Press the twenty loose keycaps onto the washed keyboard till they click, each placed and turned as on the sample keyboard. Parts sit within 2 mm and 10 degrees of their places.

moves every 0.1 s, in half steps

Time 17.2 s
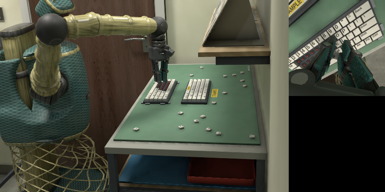C519 R509625677499600498411498455016e413551609

R537520610502586499500e559430603
R533528601501580497500e552442600
R526530577501564497500e540458579
R518530551502544499500
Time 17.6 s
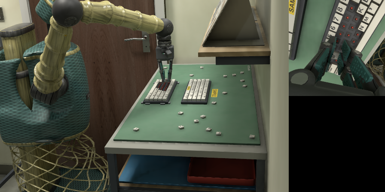C519 R516631698499600497401499511016e424538630

R507526524502522499500
R503522508502506499500
R500512500
R500508500
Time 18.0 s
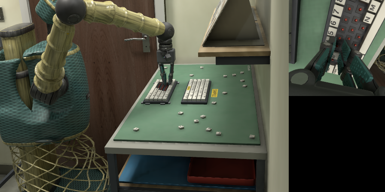C519 R517635701499600499402499521016e427537634

R500504500500500500500
hold
R500500500
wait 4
R498500501500500500510
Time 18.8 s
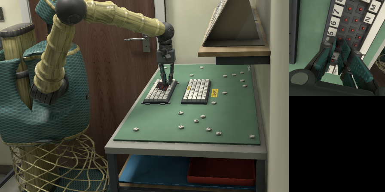C519 R517635701499600499402499521016e427537634

hold
R500500500500500500506
hold
hold
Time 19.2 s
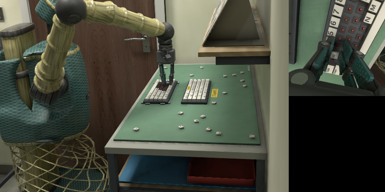C519 R517635701499600499402499521022e427537634

R498496501
R500492500500500500504
R501490497494500502500
R498490494488500504500e503488522
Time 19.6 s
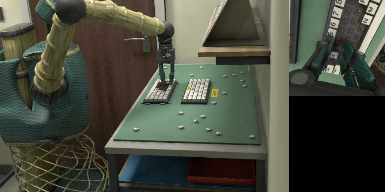C519 R517634700498600496402499521026e427536635

R499494496489500502500e502490518
hold
hold
hold
